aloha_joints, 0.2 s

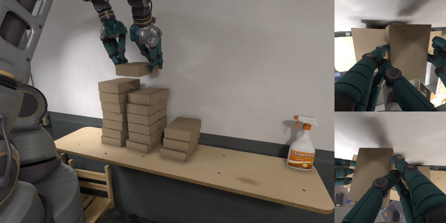R joints -66 44 -19 74 12 41 87, 578 543 1594, 30 57 -76, 76 -63 -18, 0, tips 0 37 222, 37 15 249, 0 56 252, -37 13 248. L joints 20 -6 -19 90 -4 71 89, 463 648 1583, 30 -5 -95, 63 -74 24, 0, tips 0 -37 227, 37 -15 249, 0 -58 252, -37 -15 249. Torso joints 346. Camera 225 -544 1658, 37 88 -30, 92 -39 -1
[0.346, -0.103, -0.336, 1.578, -0.063, 1.236, 1.561, 0.00, 0.000, -0.037, 0.227, 0.037, -0.015, 0.249, 0.000, -0.058, 0.252, -0.037, -0.015, 0.249, -1.154, 0.759, -0.329, 1.291, 0.217, 0.707, 1.519, 0.00, 0.000, 0.037, 0.222, 0.037, 0.015, 0.249, 0.000, 0.056, 0.252, -0.037, 0.013, 0.248, 0.346]

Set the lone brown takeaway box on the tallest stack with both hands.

[0.391, -0.088, -0.405, 1.519, -0.012, 1.280, 1.432, 0.00, 0.000, -0.056, 0.214, 0.037, -0.005, 0.246, 0.000, -0.016, 0.249, -0.037, -0.004, 0.246, -1.236, 0.806, -0.352, 1.244, 0.218, 0.706, 1.616, 0.00, 0.000, 0.054, 0.209, 0.037, 0.014, 0.249, 0.000, 0.030, 0.250, -0.037, -0.007, 0.242, 0.346]
